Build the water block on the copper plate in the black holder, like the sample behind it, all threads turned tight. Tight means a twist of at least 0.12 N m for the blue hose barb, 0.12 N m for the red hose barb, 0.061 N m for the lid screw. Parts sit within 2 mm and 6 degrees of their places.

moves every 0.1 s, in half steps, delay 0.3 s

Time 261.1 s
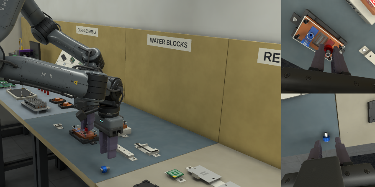C514 R481609482500600500560500420035e409528439 L453614548500600500580500439020e403519599

L500500500498608499500
L500502500498610499500
L500502500501610498500
L500500500501608498500
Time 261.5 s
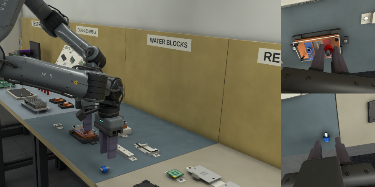C514 R481609482500600500560500420035e409528439 L453614548500600500509500400020e412512602

L500500500500608500500
L500500500500608500500
L500500500500606500500
L500500500500594500500
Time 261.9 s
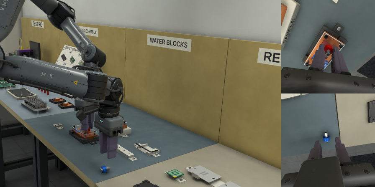C514 R481609482500600500560500420035e409528439 L453614548500600500433500426020e420504602

L500500500500576500500
L500500500500556500500
L500500500501538498510
L500500500500520500500
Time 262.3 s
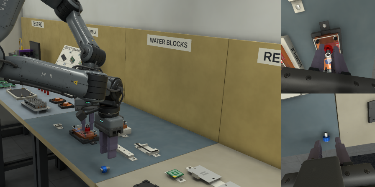C514 R481609482500600500560500420035e409528439 L453614548500600499401500487020e427496600

L500500500500506500500
hold
hold
hold
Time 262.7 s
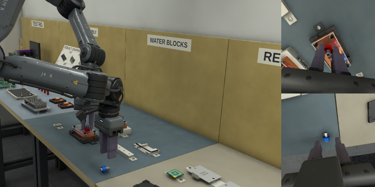C514 R481609482500600500560500420035e409528439 L453614548500600500400500505020e429495599

L501500498500492500500
L501500498500450500500
L500502500500406500500
L499502502500386500500
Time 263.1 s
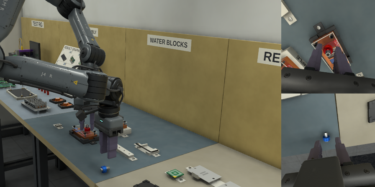C514 R481609482500600500560500420035e409528439 L453614548500600500400500503030e429495599

L500500500500382500500
L500500500500380500500
L500500500500382500500
L500500500500382500500
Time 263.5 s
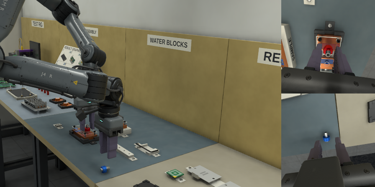C514 R481609482500600500560500420035e409528439 L453614548500600500428500431030e421503602

L500500500500382500500
L500502500500382500500
L500502500500382500500
L500500500500382500500
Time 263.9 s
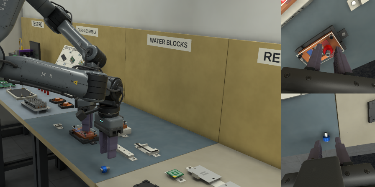C514 R481609482500600500560500420035e409528439 L454614548500600500509500400030e412512602

L500500500500382500500
L500500500500382500500
L500500500500382500500
L500500500500382500500
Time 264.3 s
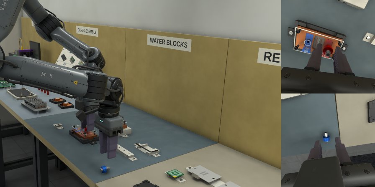C514 R481609482500600500560500420035e409528439 L454614548500600500584500445030e402520599

L501502498500380500500
L501500498500382500500
L500500497500382500500
L500500500500382500500
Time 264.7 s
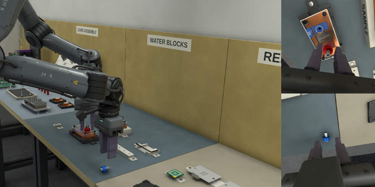C514 R481609482500600500560500420035e409528439 L454614548500600500595500532030e393527592

L500500500500382500470
L500500500500382500500
L500500500500390500500
L500500500500432500500
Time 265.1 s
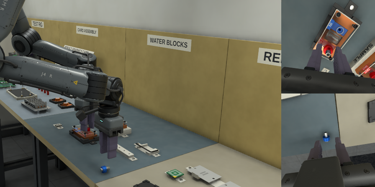C514 R481609482500600500560500420035e409528439 L454614548500600499534501594030e382534582

L500500500
hold
hold
hold
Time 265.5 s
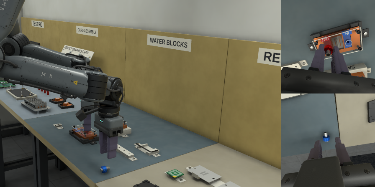C514 R481609482500600500560500420035e409528439 L453614548500600499481501598020e376536576

hold
L500500500501546498500
L500500500501592498500e541486544
L500500500500608500500
L500500500500610500500
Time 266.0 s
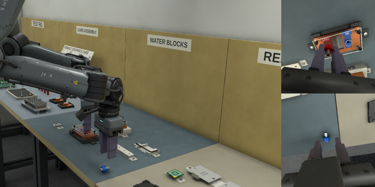C514 R480609482500600500560500420035e409528439 L453614548501600500496500600020e377536578

L500500500501610498500
L502500501501608498500
L502500501500608500500
L502500501501608498500
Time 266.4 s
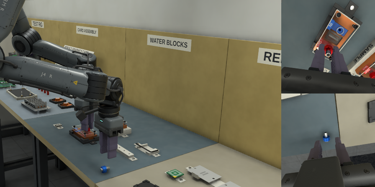C514 R481609482500600500560500420035e409528439 L453614548501600499570500571020e387531588

L500500500501610498500
L500500500501610498500
L500500500501608498500
L500500500501608498500
